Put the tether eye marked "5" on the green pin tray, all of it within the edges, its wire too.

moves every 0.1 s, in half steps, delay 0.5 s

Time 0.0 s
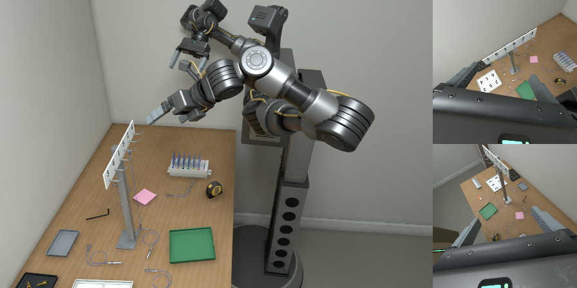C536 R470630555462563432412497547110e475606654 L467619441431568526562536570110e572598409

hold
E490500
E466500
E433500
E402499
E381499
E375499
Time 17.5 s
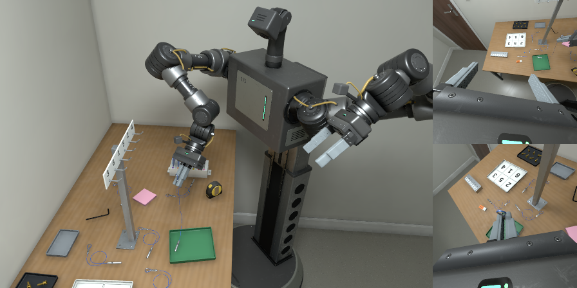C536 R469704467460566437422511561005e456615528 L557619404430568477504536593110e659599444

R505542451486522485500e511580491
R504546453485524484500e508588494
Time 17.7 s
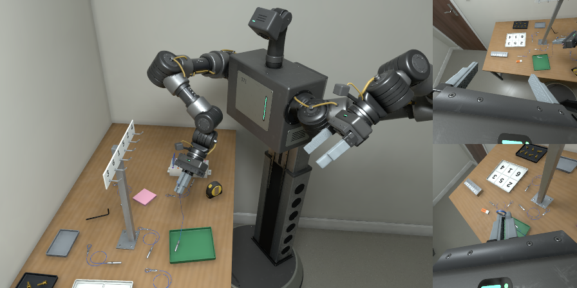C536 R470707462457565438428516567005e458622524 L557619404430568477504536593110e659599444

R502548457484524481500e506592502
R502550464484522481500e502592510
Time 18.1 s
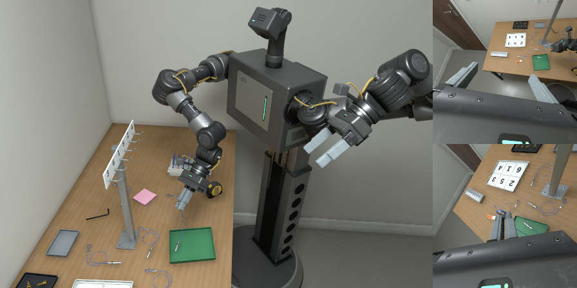C536 R472715450454565440442530576005e460638520 L557619404430568477504536593110e659598444

R496554483484524478500
R499554489484524478500
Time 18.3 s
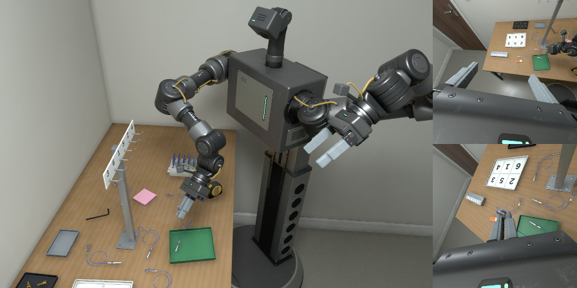C536 R472721445452565441452537579005e461648520 L557619404430568477504536593110e659598444

R500554494486524477500
R499554502487524475500
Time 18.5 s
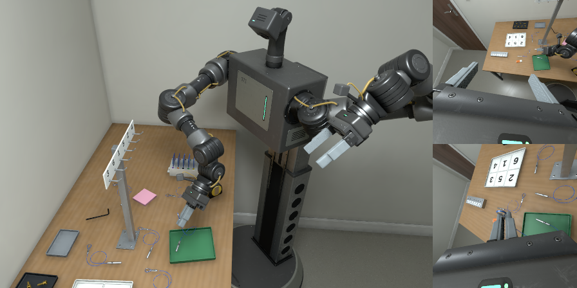C536 R473725442452565441459543581005e462653520 L557619404430568477504536593110e659599444

R497552510485524474500
R497550519485524474500
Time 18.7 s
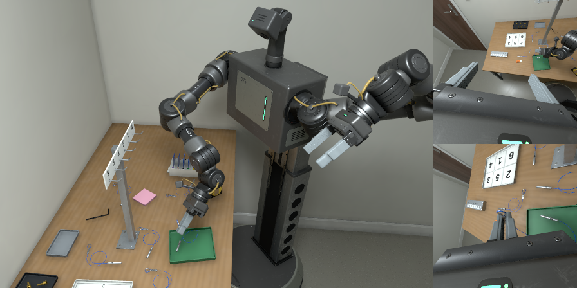C536 R472732439452566442473552581005e463664522 L557619404430568477504536593110e659598444

R499548526487526475500
R502544531490526475500
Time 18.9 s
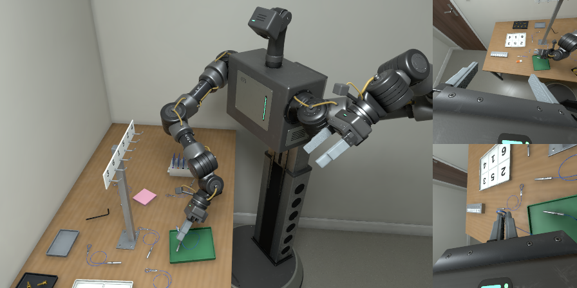C536 R472738438452567443485558580005e464669523 L557619404430568477504536593110e659598444

R504540538490526475500
R505538544490526475500
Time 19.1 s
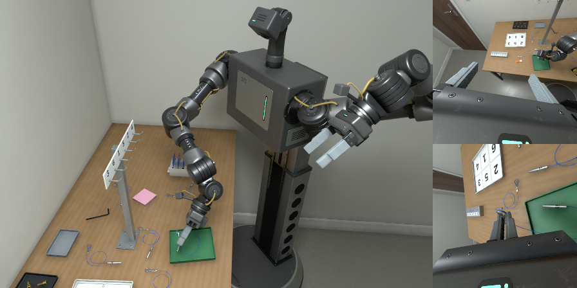C536 R472742438453568444495561579005e465671524 L557619404430568477504536593110e659598444

R508534546490524478500
R509532550491524479500
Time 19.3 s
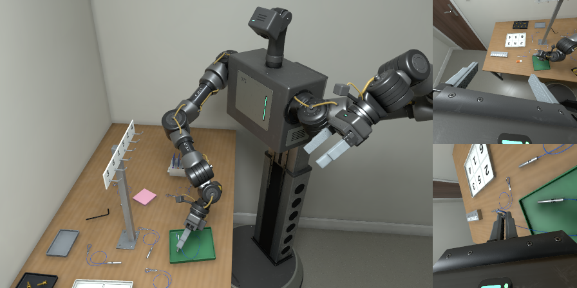C536 R472749440454570445512566574005e464678528 L557619404430568477504536593110e659598444

R512528550490522481500
R513524546492520485500
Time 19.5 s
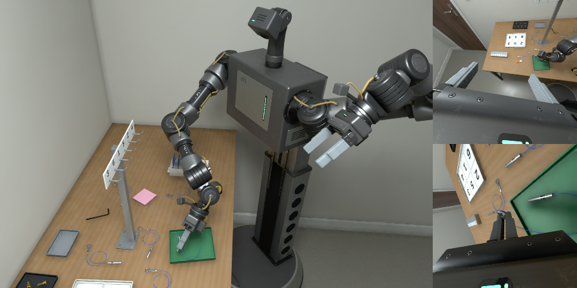C536 R472754444456572447525567570005e463683532 L557619404430568477504536593110e659598444

R511516536494516489500
R508512525497510492500e496512517
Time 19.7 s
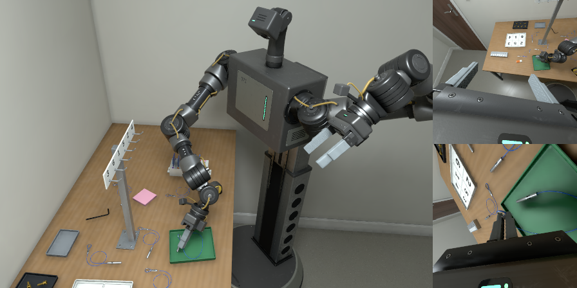C536 R473758449457574448538567564005e461687537 L557619404430568477504536593110e659599444

R502506513498506496500
R502502504
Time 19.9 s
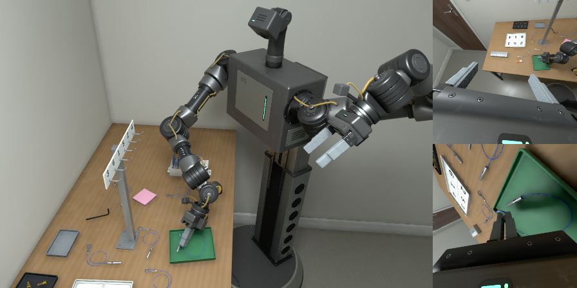C536 R474761454458576450548565558005e460692542 L557619404430568477504536593110e659599444

hold
hold
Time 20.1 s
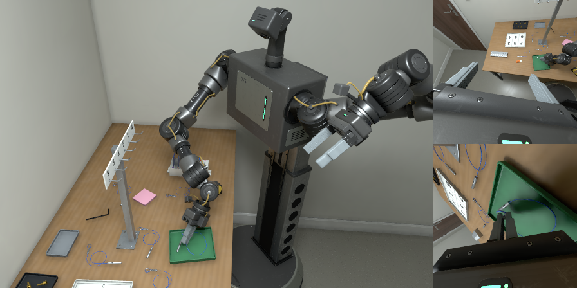C536 R475763459459576450556564553005e460695545 L557619404430568477504536593110e659599444

R500498500500500500517
R500496500
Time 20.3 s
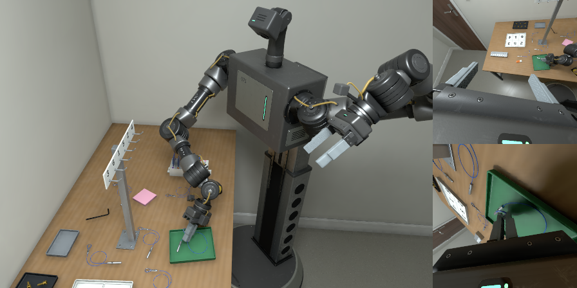C536 R476764461459577451559564550005e459695546 L557619404430568477504536593110e659599444

R500494500
R502490501
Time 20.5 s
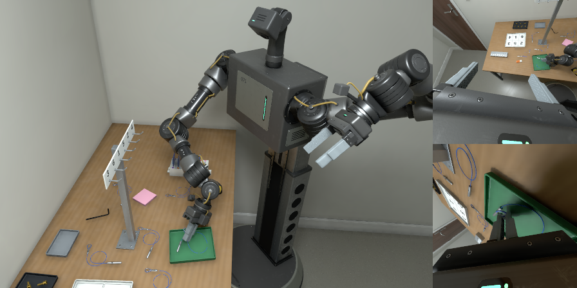C536 R476764461459577451559564549005e459695546 L557619404430568477504536593110e659599444

R508482509
R513470516
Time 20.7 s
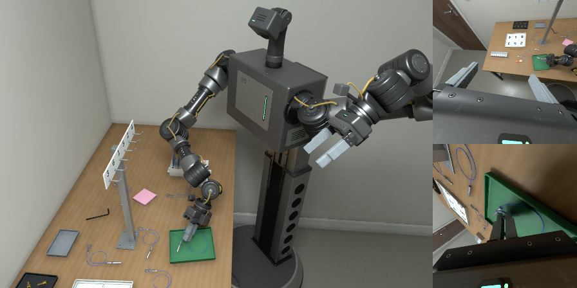C536 R476764461459577451559564549005e459695546 L557619404430568477504536593110e659598444

R520450523
R523430525
